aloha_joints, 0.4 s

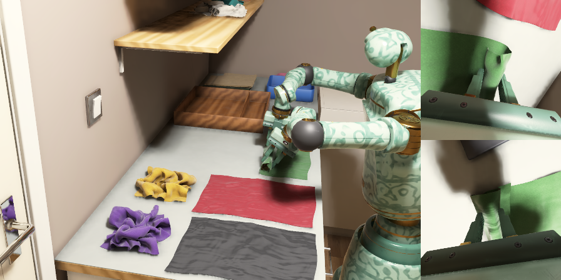R joints 108 26 -92 107 118 -106 29, 506 -74 35, 13 -1 -99, -99 5 -13, 30. L joints 110 28 -102 123 88 -98 37, 513 76 26, 50 -2 -86, 86 -4 50, 29. Torso joints 193. Base. Camera 466 1579 740, 16 -91 -39, -98 -19 3
[1.928, 0.496, -1.782, 2.155, 1.536, -1.718, 0.647, 0.27, 1.880, 0.453, -1.613, 1.876, 2.059, -1.853, 0.497, 0.27, 0.193, 0.000, 0.000, 0.000]

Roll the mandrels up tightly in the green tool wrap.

[1.928, 0.496, -1.782, 2.155, 1.535, -1.718, 0.647, 0.27, 1.874, 0.450, -1.613, 1.873, 2.051, -1.850, 0.496, 0.27, 0.193, 0.000, 0.000, 0.000]
